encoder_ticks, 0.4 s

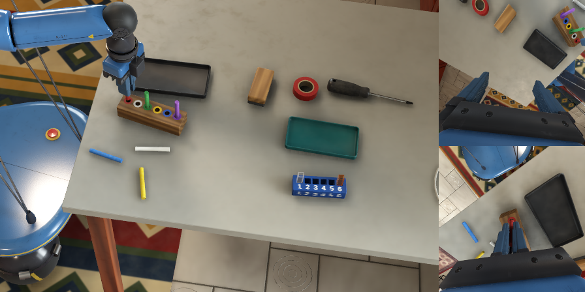R joints -25 9 84 0 -92 38, 450 -42 85, 0 0 -100, 23 97 0, 9. L joints 0 30 85 0 -114 123, 600 215 271, 2 0 -100, -84 -54 -1, 94. Torso joints 819. Camera 913 -1014 1424, -13 54 -83, 96 29 4
1763,2145,2999,2049,1001,2485,9,2049,2389,3021,2051,748,3444,94,819

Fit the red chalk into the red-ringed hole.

1764,2146,2985,2049,1013,2484,7,2049,2389,3021,2051,748,3444,94,819
